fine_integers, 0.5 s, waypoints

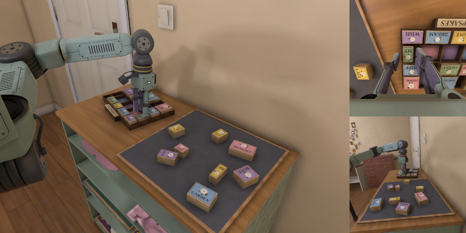R 684 42 61, -8 4 -100, 44 90 0, 39. Base. Camera 107 -429 494, 73 42 -53, 50 -87 0
68386,4235,6135,-6859,-29716,-351,3861,0,0,0

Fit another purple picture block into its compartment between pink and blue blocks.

64336,-1529,8887,-3931,-30519,-341,6732,-14,-4,0
